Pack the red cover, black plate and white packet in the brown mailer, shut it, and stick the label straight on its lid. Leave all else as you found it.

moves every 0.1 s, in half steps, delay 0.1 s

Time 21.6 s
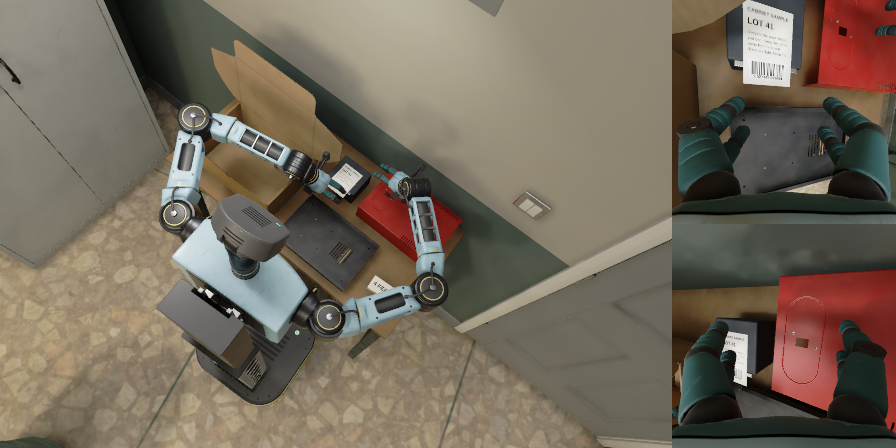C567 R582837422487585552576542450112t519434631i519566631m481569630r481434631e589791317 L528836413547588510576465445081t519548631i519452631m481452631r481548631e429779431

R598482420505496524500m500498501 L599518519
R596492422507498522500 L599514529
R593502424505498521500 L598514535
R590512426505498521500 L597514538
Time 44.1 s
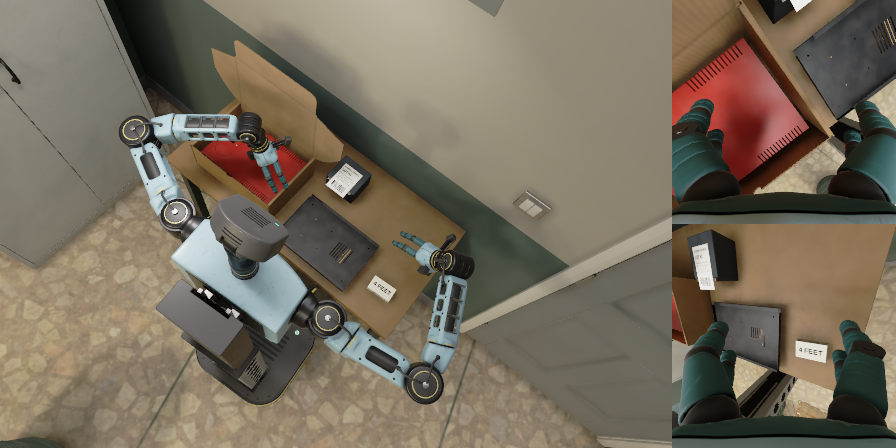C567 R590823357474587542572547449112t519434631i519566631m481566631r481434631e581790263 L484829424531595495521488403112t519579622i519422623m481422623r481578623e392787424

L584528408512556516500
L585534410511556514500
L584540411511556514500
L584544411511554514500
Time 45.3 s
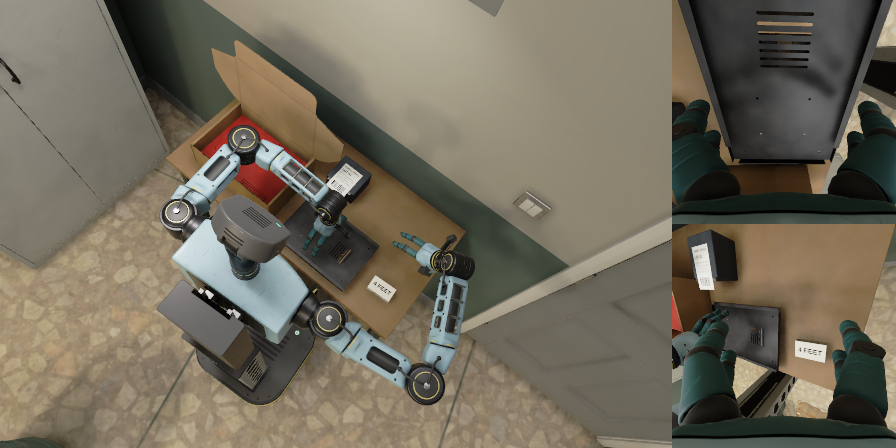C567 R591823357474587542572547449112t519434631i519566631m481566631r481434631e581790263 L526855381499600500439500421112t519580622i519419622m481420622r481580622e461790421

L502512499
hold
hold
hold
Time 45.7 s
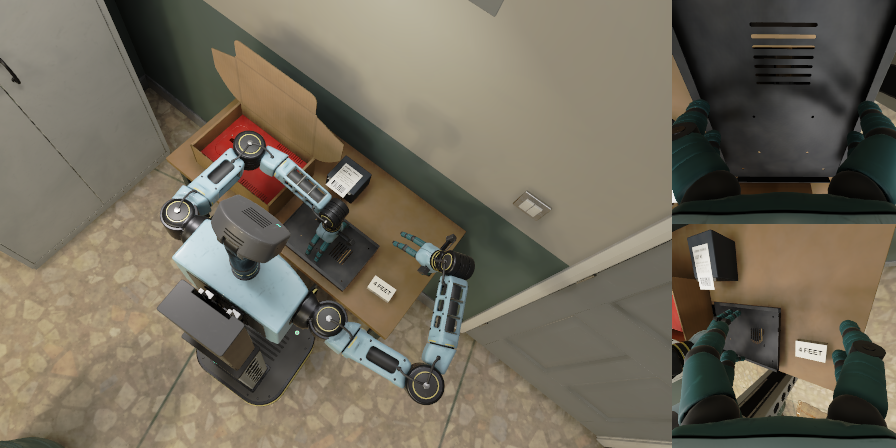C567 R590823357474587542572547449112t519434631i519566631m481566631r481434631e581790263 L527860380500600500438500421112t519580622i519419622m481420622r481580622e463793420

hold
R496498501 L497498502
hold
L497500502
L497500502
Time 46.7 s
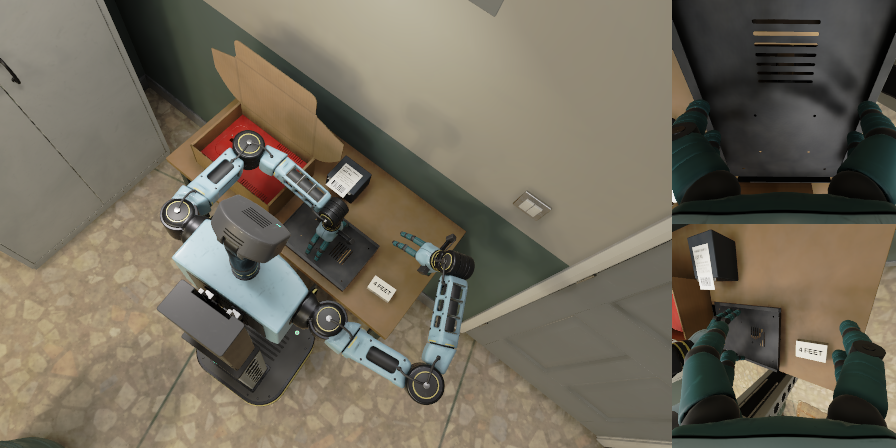C567 R590823357474587542572547449112t519434631i519566631m481566631r481434631e582790263 L527860381500600500438500421112t519580622i519419622m481420622r481580622e463793420

L496534498
L499534498
L499522498
hold
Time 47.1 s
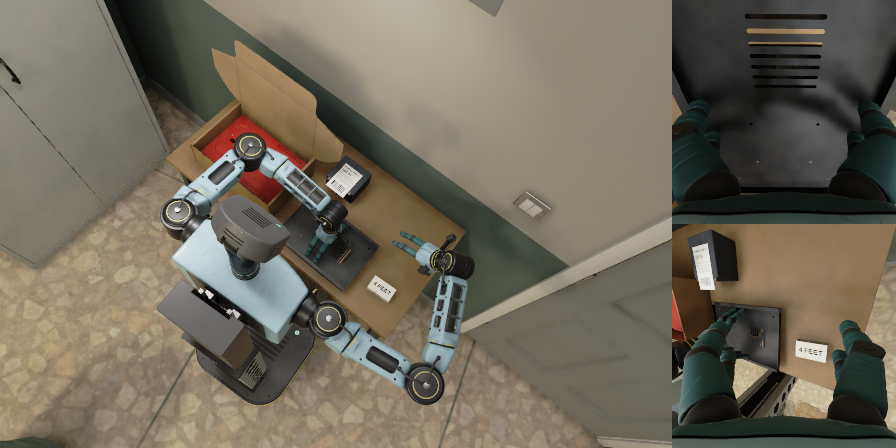C567 R590823357474587542572547449112t519434631i519566631m481566631r481434631e582790263 L527866381500600500438500421112t519580622i519419622m481420622r481580622e463795420

hold
hold
Lt500515490i500486491m500486491r500515490
L497502500t500517488r500518487
Lt500512491r500514490
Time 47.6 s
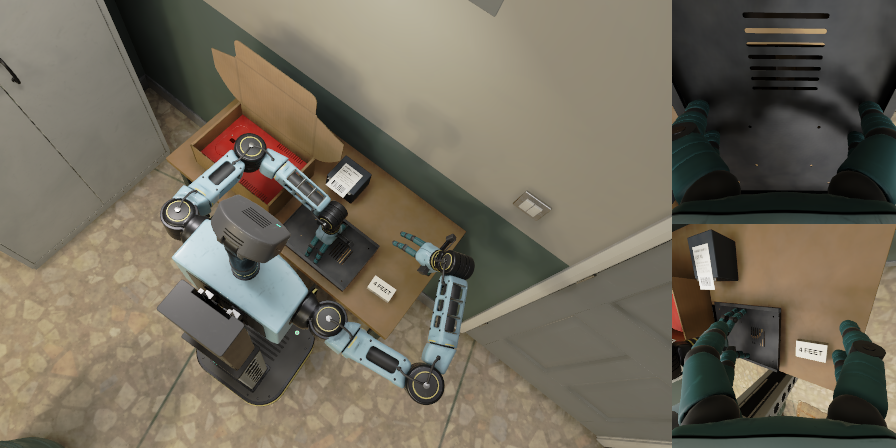C567 R590823357474587542572547449112t519434631i519566631m481566631r481434631e582790263 L527866381500600500438500421112t519584620i519417621m481417621r481583620e463796419

Lt500512489i500487489m500487490r500513489
Lt500513488i500484486m500484487r500513488
Lt500514486i500482483m500482484r500514486
Lt500515485i500480481m500480481r500515484
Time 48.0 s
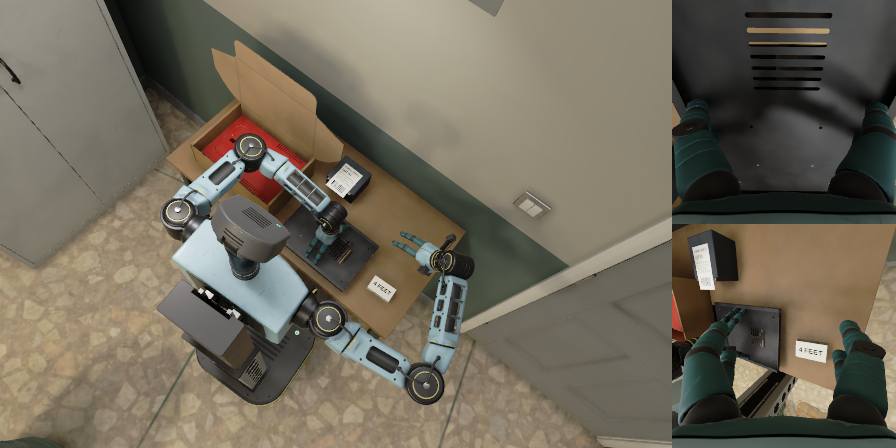C567 R590823357474587542572547449112t519434631i519566631m481566631r481434631e582790263 L527866381500600501438501421112t519587619i519417623m481417623r481587620e463796419

L497502500t500516483i500478478m500478479r500516483
Lt500517481i500477475m500477476r500518481
L497504500t500519479i500475473m500475473r500519479
L497498500t500520478i500473471m500474471r500520478
L497490500t500521476i500472468m500472468r500521476
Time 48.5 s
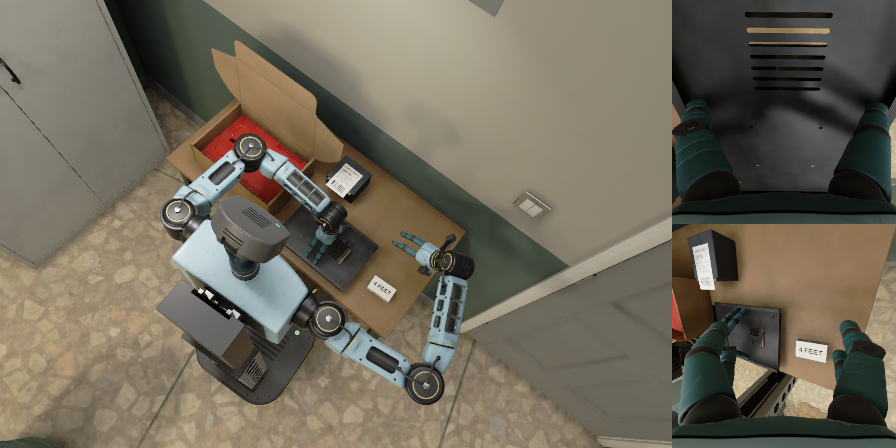C567 R590823357474587542572547449112t519434631i519566631m481566631r481434631e582790263 L527866381500600501438501421112t519587620i519417623m481417623r481587620e463796419

L497470500t500522474i500471465m500471465r500522474
L497442500i500469462m500470463r500523472
L494414499i500468460m500468460r500524471
L491396502i500467458m500467457r500525469
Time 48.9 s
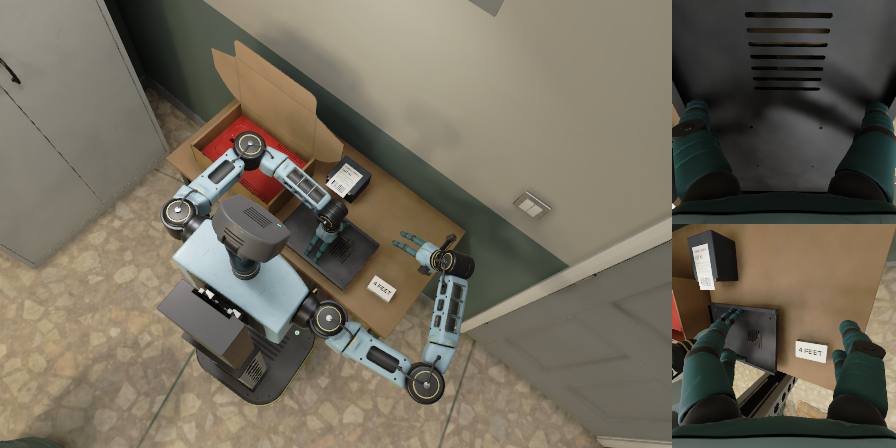C567 R590823358473587542572547449112t519434631i519566631m481566631r481434631e582790263 L527861381500600500438500421112t519587619i519417622m481417622r481587620e463794420

R497498500 L486386508500502500500i500467457m500466454r500526467
L479382513i500467456m500466454r500527465
L479402513i500467456m500466453r500528464
L486438508i500467455m500466452r500528463
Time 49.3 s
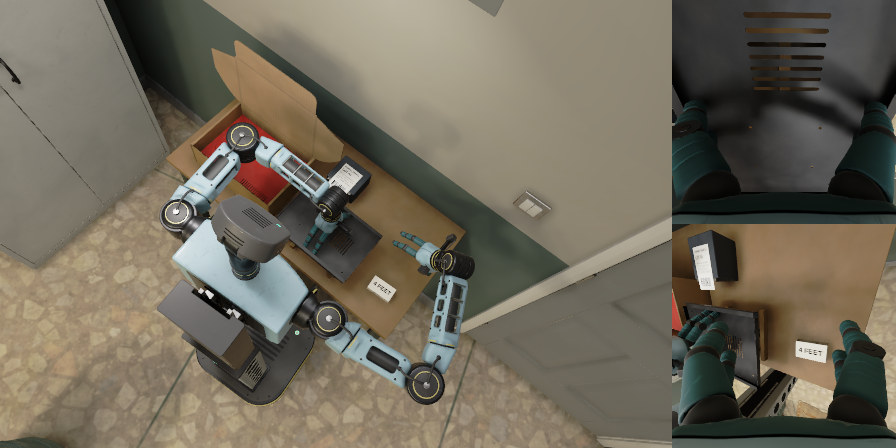C567 R590823358473587542572547449112t519434631i519566631m481566631r481434631e582790263 L525842382501600500438501422112t519586620i519416621m481416621r481586620e460786421

Li500466453m500466451r500529462
L497492500i500466452r500529461
Lt500523473i500466451m500466451r500530460
Li500466451m500466451r500530459
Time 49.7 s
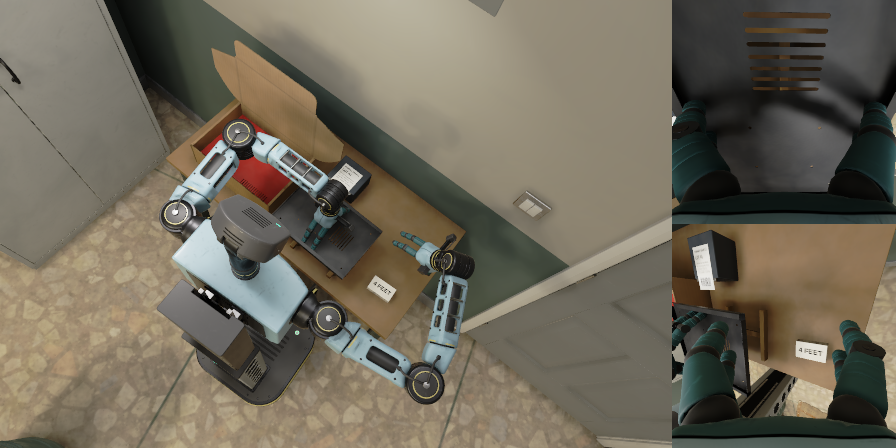C567 R590823358474587542572547449112t519434631i519566631m481566631r481434631e582790263 L524837383500600500438500422112t519586620i519416621m481416621r481586620e458782422

L487496509r500531458
L461496538r500531457
L434496569r500531456
L414498588500498500500r500532455
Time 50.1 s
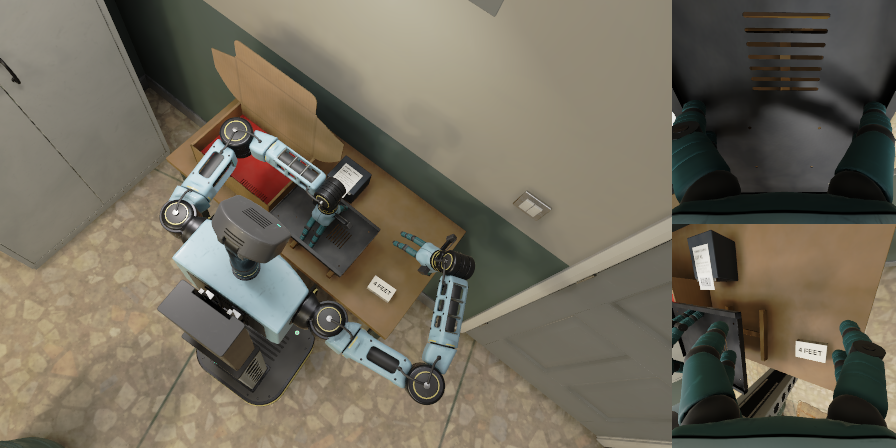C567 R591823357473587542572547449112t519434631i519566631m481566631r481434631e582790263 L521837386500600500438501422112t519586621i519416621m481416620r481586620e456782423

L406498594r500532454
L406498594r500532453
L407496596r500532452
L408496595e384504511
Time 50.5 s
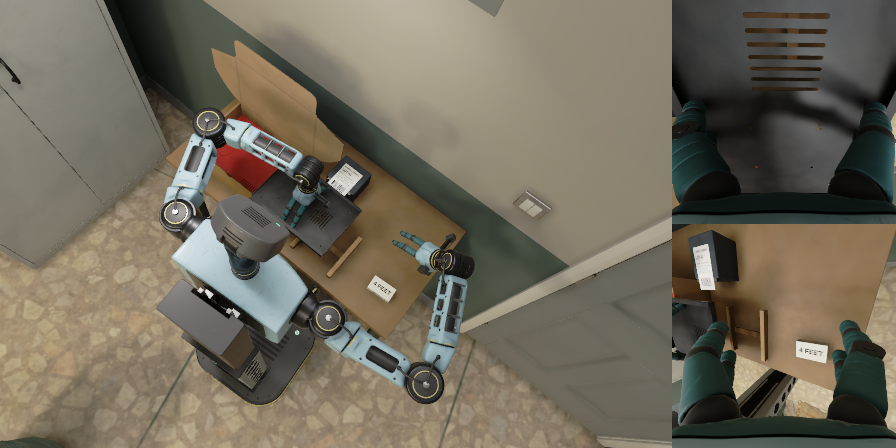C567 R590823358474587542572547449112t519434631i519566631m481566631r481434631e582790263 L506837402501600500438501422112t519586620i519416621m481416620r481586619e437784430

L407496596e387500501
L407496596
L407496596
L407496596500496500500
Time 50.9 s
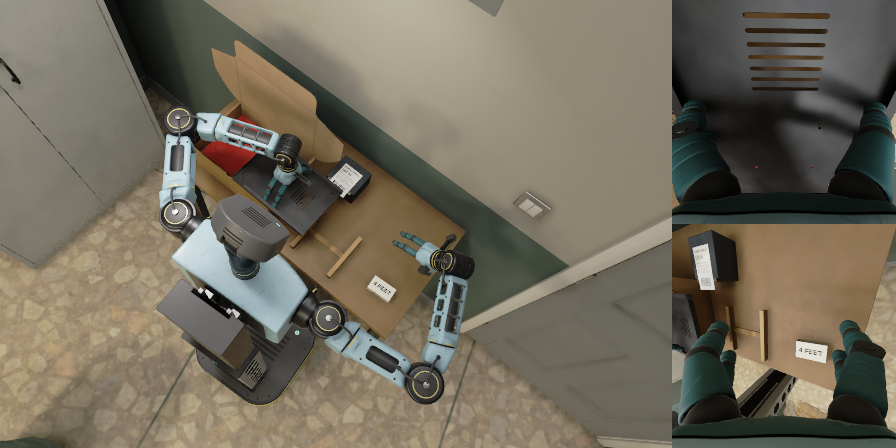C567 R590823358473587542572547449112t519434631i519566631m481566631r481434631e581790263 L491837419501600500438500422112t519586620i519416621m481416620r481586619e417785431

L407498596
L407498596
L410498594501498502500
L415502587
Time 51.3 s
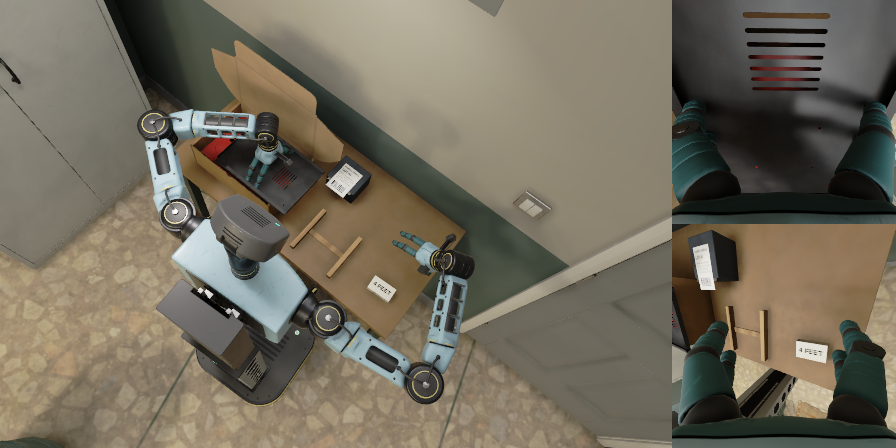C567 R590823358474587542572547449112t519434631i519566631m481566631r481434631e581790263 L475837435501600499439500421112t519586620i519416621m481416620r481586619e400787427

L425512577
L445530560
L465546540
L484560522
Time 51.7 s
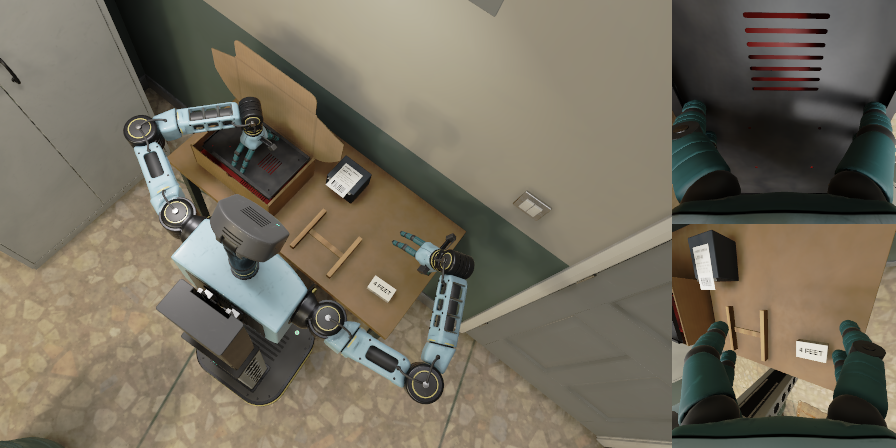C567 R590823358474587542572547449112t519434631i519566631m481566631r481434631e582790263 L463841448501600499439500421112t519586620i519416621m481416620r481586619e391789423

R499500498 L494562509
L500552503e505508504
L500536500t501523473e504502505
L499518498
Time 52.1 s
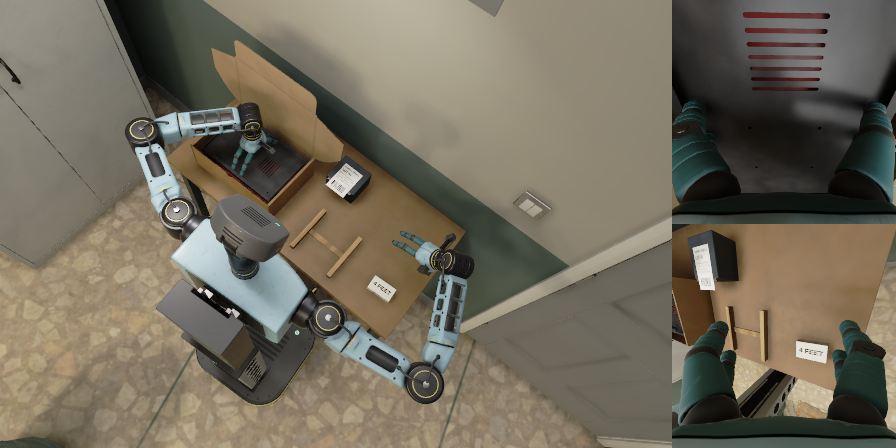C567 R590823358474587542572547449112t519434631i519566631m481566631r481434631e582790263 L462851450500600500439500421112t519586620i519416621m481416620r481586619e391792423

hold
hold
hold
L499496498t500506493i500487488m500487489r500511490
L499494498t500497500i500497497m500498498r500500499
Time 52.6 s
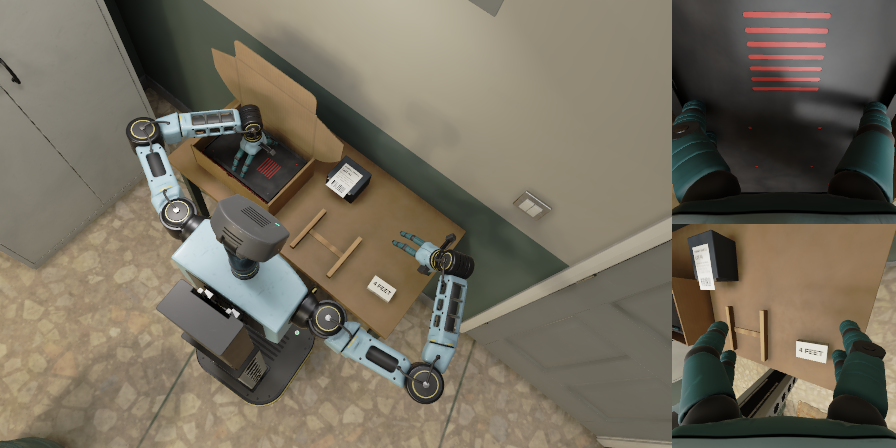C567 R590823358474587542572547449112t519434631i519566631m481566631r481434631e582790263 L462853450500600499439499421112t519586620i519416621m481416621r481586619e391791423

Lt500495501i500501499m500501500r500497501
L497492500t500497501i500503501m500503500r500496502
L497492500t500500499i500501501m500499500r500499501
L499492498t500491505i500514507m500513507r500485508
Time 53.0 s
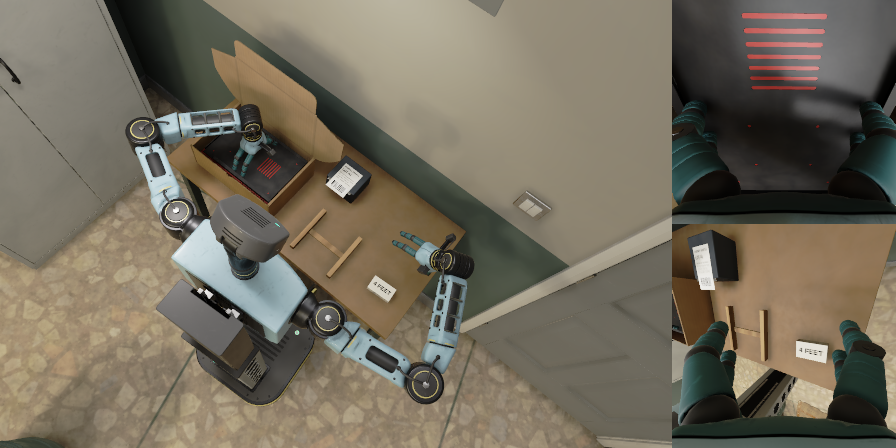C567 R590823358474587542572547449112t519434631i519566631m481566631r481434631e582790263 L462852450500600500439500421112t519582621i519418621m481417621r481583621e391791423

L499494498t500499501i500501501m500502501r500499501
Lt500494504i500510505m500510505r500491505
Lt500503498i500496498m500497498r500505497
hold
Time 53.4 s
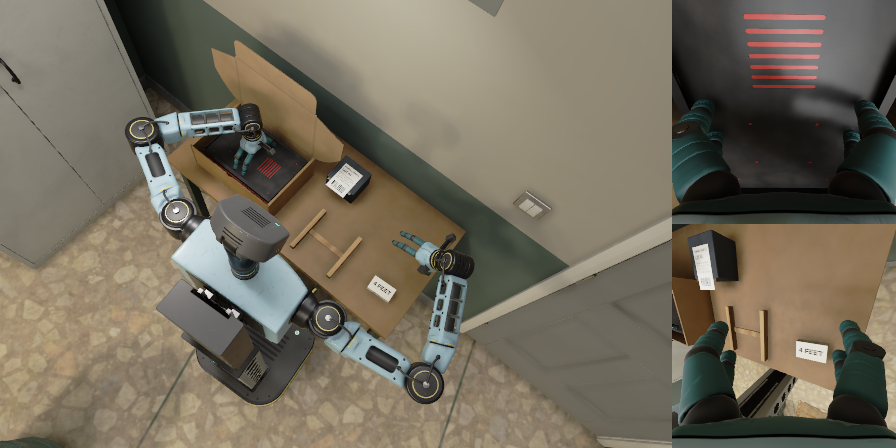C567 R590823358474587542572547449112t519434631i519566631m481566631r481434631e582790263 L462851450500600500439500421112t519577624i519424625m481424624r481576625e391791423

Li500495497r500505497
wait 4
L500500497
hold
hold
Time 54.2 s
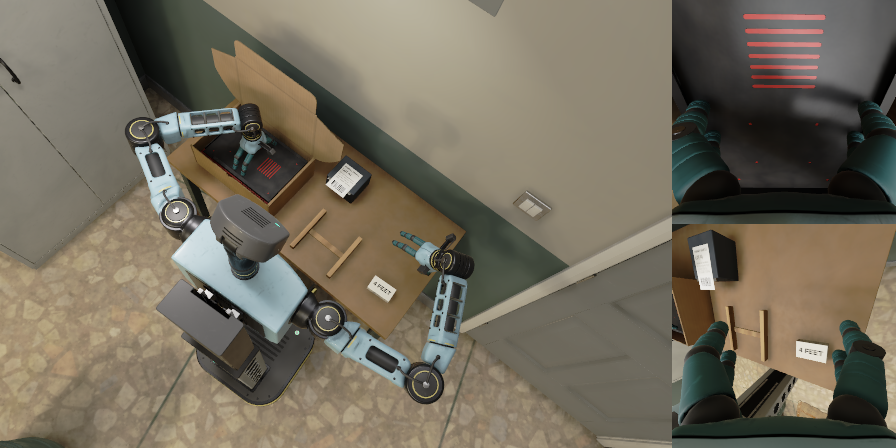C567 R590823358474587542572547449112t519434631i519566631m481566631r481434631e582790263 L462851450500600500439500421112t519580622i519420622m481420622r481580622e391791423

hold
R485526486512468489500t500506500i500494500m500493501r500506500 L497484500t500495504i500506504m500506504r500493504
R471554474525434479500t500512500i500488500m500487501r500512500 L496466498t500489508i500512508m500512508r500487508
R460576462534410472500t500512500i500489500m500488500 L492430493500498500500m500512508
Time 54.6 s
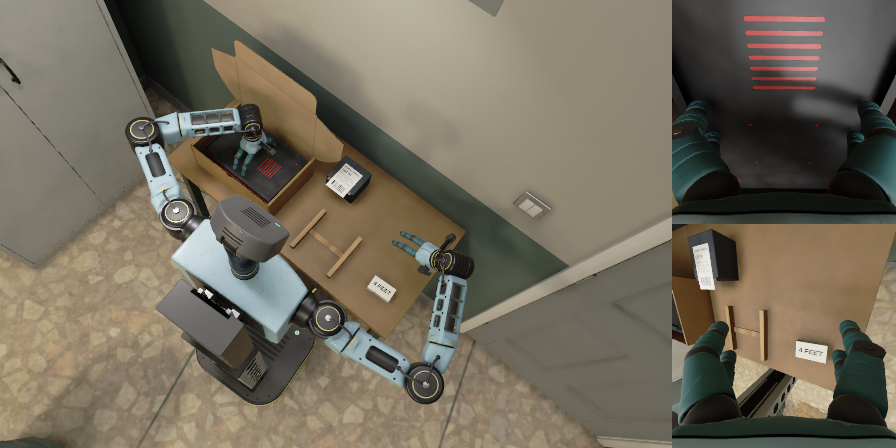C567 R590824358473587542575546452112t519435631i519565631m481564631r481435631e581790263 L463851450500600500439500421112t519579622i519421623m481421623r481580623e391791423

R458580459536402471500t500511500i500489500m500489500r500511500 L489402486497494500500t500488506i500511506m500512506r500489506
R459578461537402470500t500511500i500490500m500490500r500511500 L484394485488478494500t500487503i500512503m500513503r500489503
R461578464536404471500t500510500i500489500m500489500r500511500e487510482 L479404488479458488500m500506501r500492501e491486494
R461576464536406471500t500504500i500491500m500496500r500509500 L475424493467434482500t500492502i500513504m500513503r500488504e471490481
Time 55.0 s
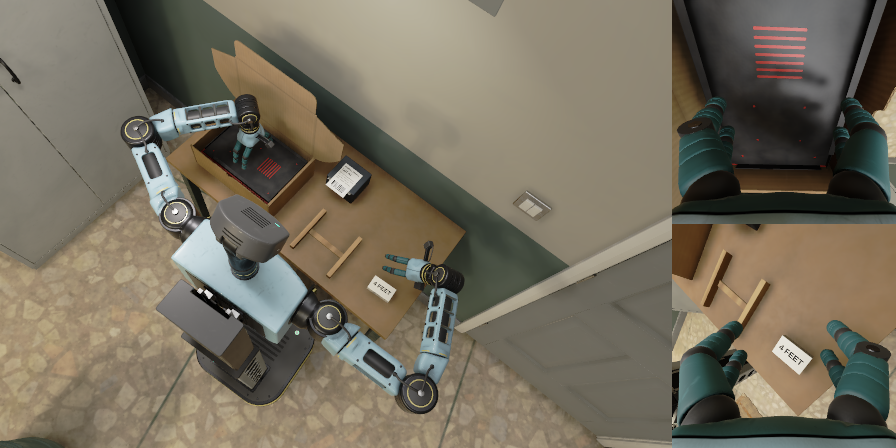C567 R583837351464583542593536509084t519451631i519551632m481550632r481449632e577791256 L461837449502600498442500418112t519564631i519434630m481435631r481565631e389788422

R460576465536406471500t500504500i500497500m500497500r500504500 L472436496459418478500t500498500i500504500m500504500r500496500e465494476
R460574465536406471500t500502500i500497500m500497500r500503500 L470444497454408474500t500492501i500512502m500512502r500488502
R462570466533412473500t500505500i500494500m500493500r500506500 L472450499453412477500t500500499i500499498m500499498r500501498
R475548476521438482500t500501500i500498500m500498500r500501500 L482466499465438483500t500495501i500507501m500508501r500493501
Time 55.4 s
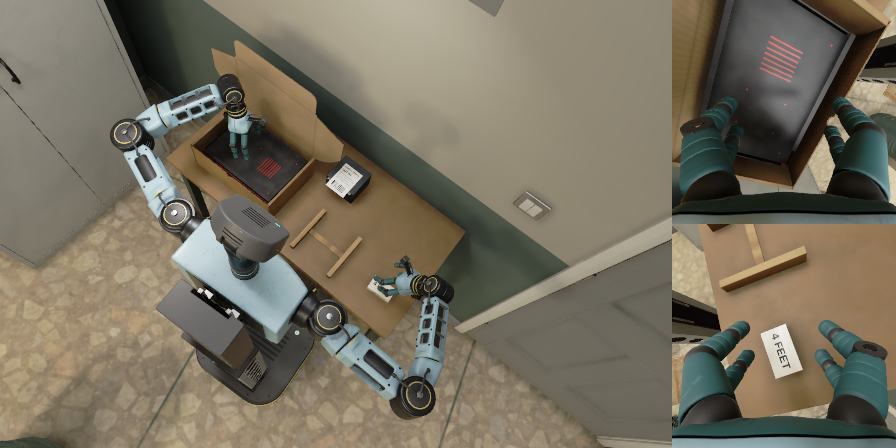C567 R576851345455581537576513564071t519457631i519544632m481544632r481457632e575792254 L457825447518596481482484403095t519556632i519445632m481445632r481556632e383787418

R488524487510468490500t500506499i500492499m500492499r500508499 L489482498481468491500t500504499i500495498m500495498r500505498
Rt500499500i500501500m500501500r500498500 Li500496499r500504499
Rt500498500 Lm500494499
Rm500504500r500496500 L500500497
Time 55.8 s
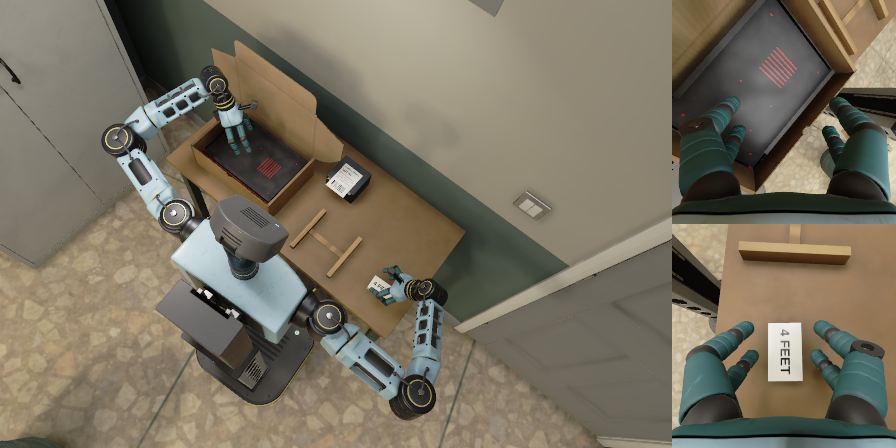C567 R573857342452582532556500583061t519461631i519539631m481538631r481462631e575792254 L455820447532591474507470405095t519557632i519445632m481445632r481555632e379787415

Ri500502500
hold
hold
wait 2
R496516501t500502500i500497500m500496500r500504500 L494482502481472494500
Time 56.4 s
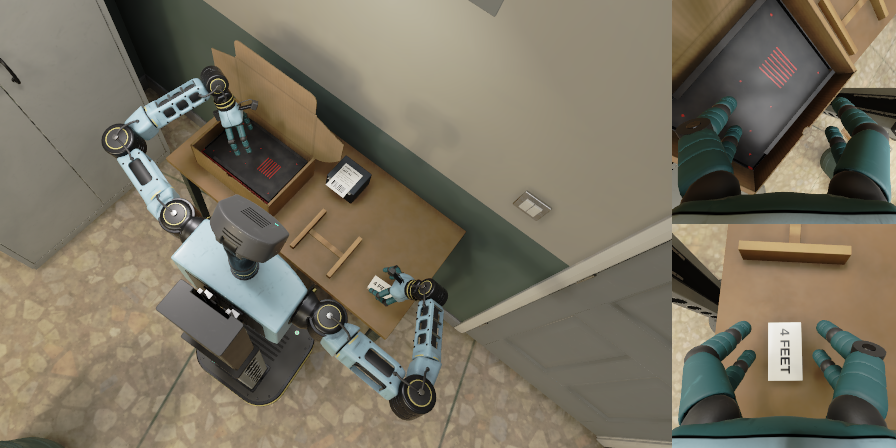C567 R573857342453582532556500583067t519458631i519542632m481542631r481458631e575792254 L455820447532591474507470405099t519558631i519443631m481442631r481558631e379788415

R494534502t500509499i500487499m500487499r500513499 L489466506461444491500
R491548504t500504500i500495500m500495500r500505500 L486452515442422488500
R492548503t500511499i500484498m500484498r500515498 L488450521433420490500
R494532502t500497500i500505500m500505500r500495500e504510509 L493450528427424492500
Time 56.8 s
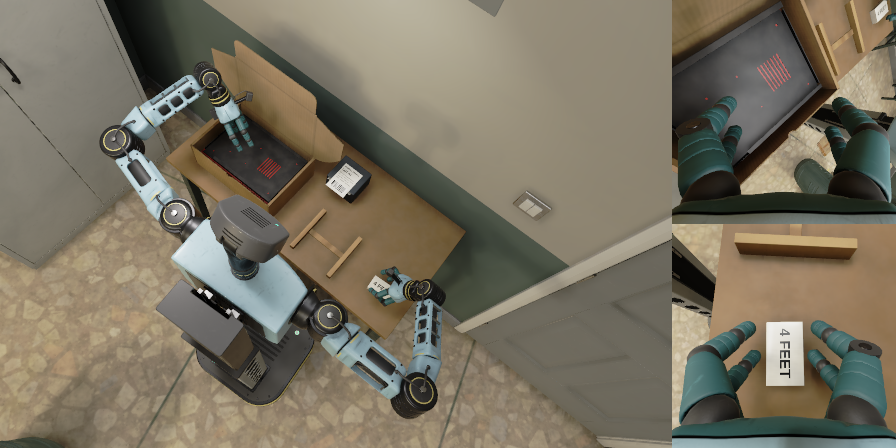C567 R572862343452582532556500583054t519464631i519534631m481535631r481466631e577792256 L455816448543584467529453416099t519558631i519443631m481442631r481558631e378788414

R497516500i500506500m500506500 L497450532422428495500
Rm500509500r500491500 L502450536418432496500e515498514
R499500498m500504500r500496500 L504450539415436496500e517492513
L505450541412438495500e512496509
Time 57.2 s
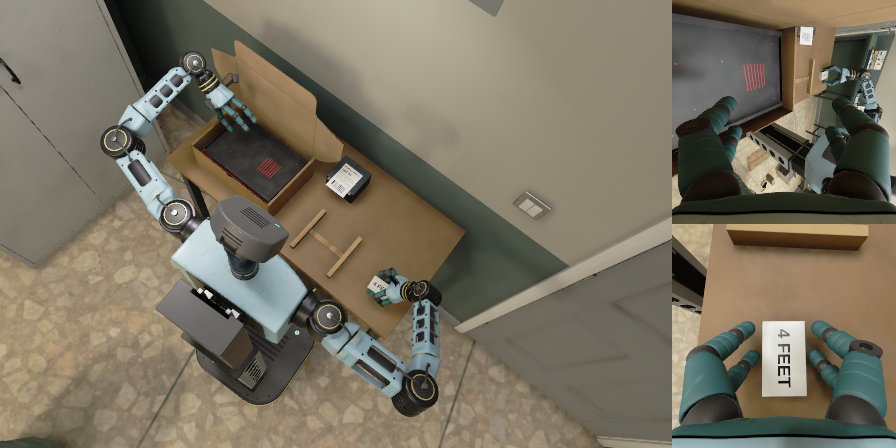C567 R571866343452582532556500583059t519462631i519537631m481538631r481462631e577794257 L454807453563564457554424465099t519558631i519443631m481442631r481558631e379788415

L504454539418440496500
L503466528440458497500
hold
hold
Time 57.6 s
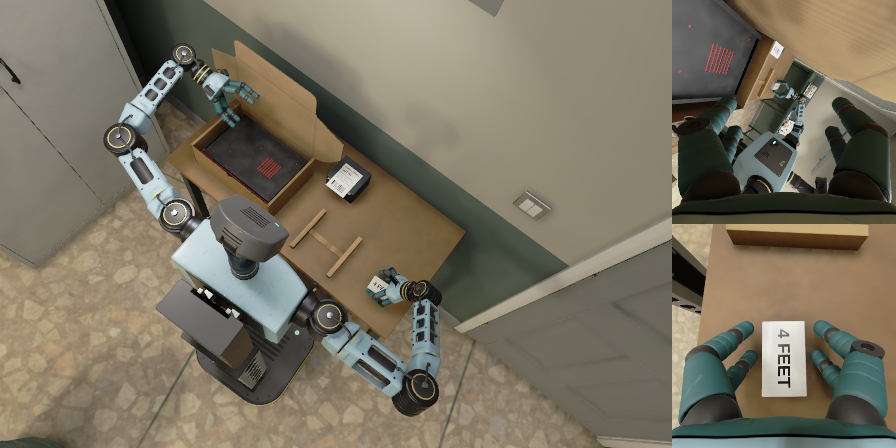C567 R571866343453582532556500583061t519461631i519539631m481539631r481461631e577793257 L456799460580541456554419523099t519558631i519443631m481442631r481558631e380788416

hold
hold
hold
Rt500506500i500494500m500494500r500506500
Rt500512500i500488500m500488500r500512500
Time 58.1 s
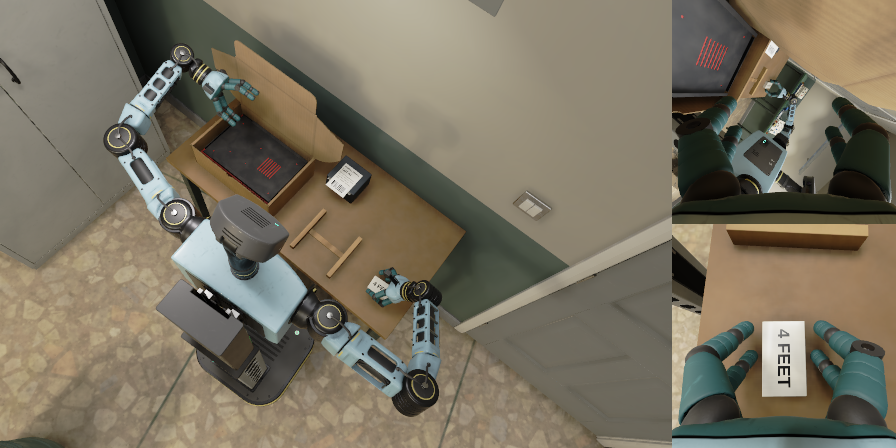C567 R572866343453582532556500583061t519461631i519539631m481539631r481461631e577793257 L456798461581539456553420528099t519558631i519443631m481442631r481558631e380788416

Rt500512500i500488500m500488500r500512500
Rt500503500i500496500m500495500r500505500
Rt500503499i500493498m500492498r500508498
Rt500505498i500490497m500487497r500513497
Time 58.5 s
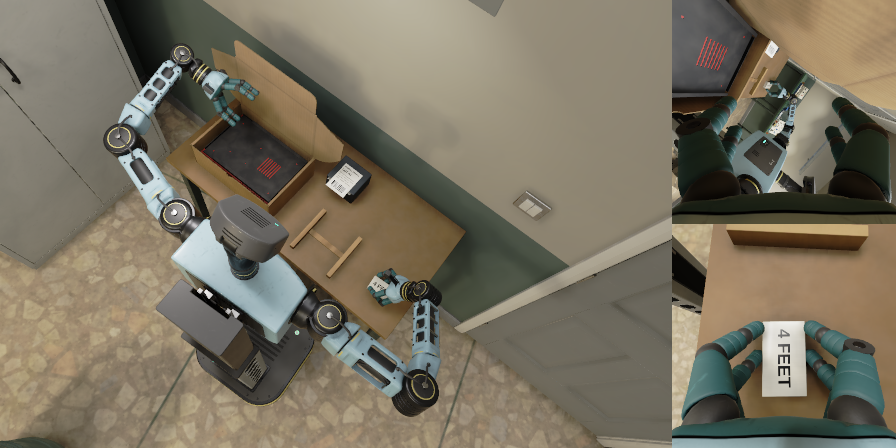C567 R571866343453582532556500583041t519472631i519529631m481532631r481468631e577793257 L456798461581539456553420528099t519558631i519443631m481442631r481558631e380788416

hold
hold
Rt500501500
Ri500499500
R499494498
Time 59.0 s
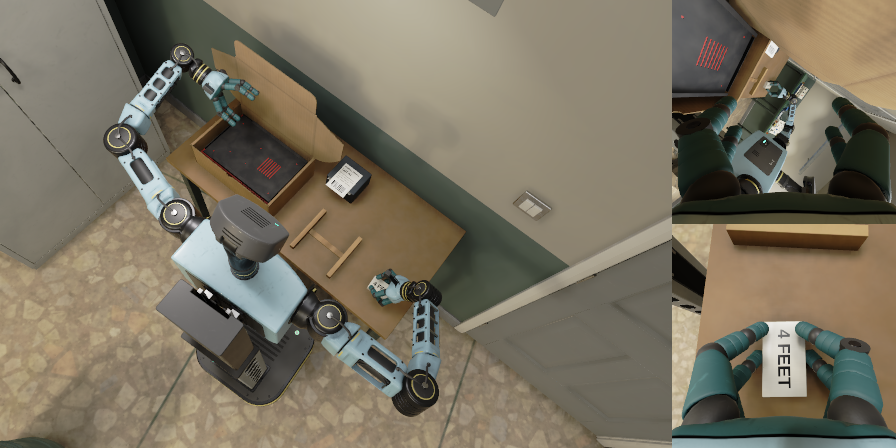C567 R571866343453582532556500583026t519477629i519519628m481531631r481469631e577793257 L456798461581539456553420528099t519558631i519443631m481442631r481558631e380788416

R499472498
R497446500
R489432508
R477430519
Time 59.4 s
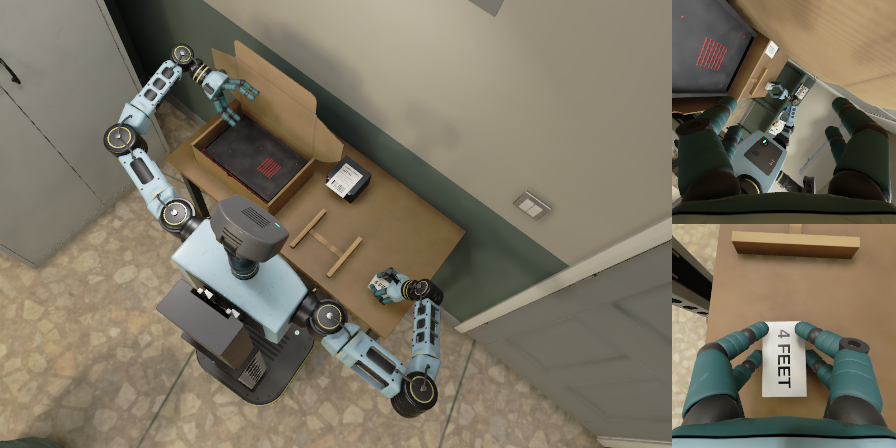C567 R571860343453582532557500582026t519477629i519519629m481531631r481469631e577793256 L456798461581539456553420528099t519558631i519443631m481442631r481558631e380788416

R456440542
R436450562
R420458576500502500500
R413462584
